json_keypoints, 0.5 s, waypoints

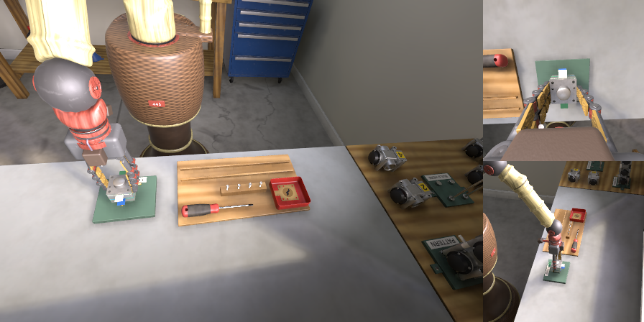R 612 -34 87, 0 0 -100, 7 -100 0, 55. Camera 952 172 601, -61 17 -77, 12 98 13
{"arm": {"points": [611.6, -33.9, 207.5, 609.5, 3.5, 87.4, 614.7, -71.6, 87.5]}}

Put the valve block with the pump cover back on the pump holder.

{"arm": {"points": [610.8, -33.9, 207.4, 608.7, 10.1, 87.4, 614.8, -78.1, 87.5]}}
